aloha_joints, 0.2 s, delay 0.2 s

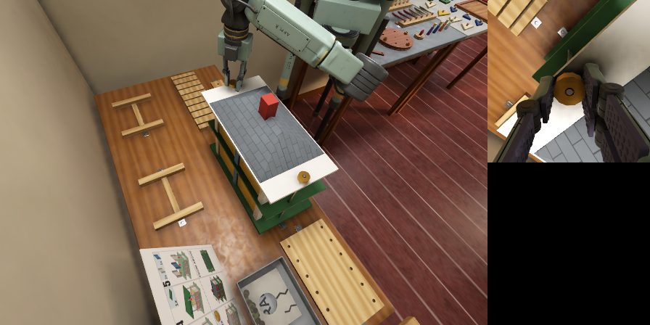R joints -12 111 65 102 63 108 82, 531 -304 297, 0 -1 -100, 4 100 -1, 27. Torso joints 610. Base. Camera 1119 -164 771, -54 -7 -84, -23 97 7
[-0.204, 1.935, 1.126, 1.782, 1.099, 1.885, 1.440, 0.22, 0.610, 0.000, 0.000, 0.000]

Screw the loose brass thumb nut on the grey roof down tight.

[-0.204, 1.926, 1.122, 1.788, 1.105, 1.893, 1.565, 0.15, 0.612, 0.000, 0.000, 0.000]
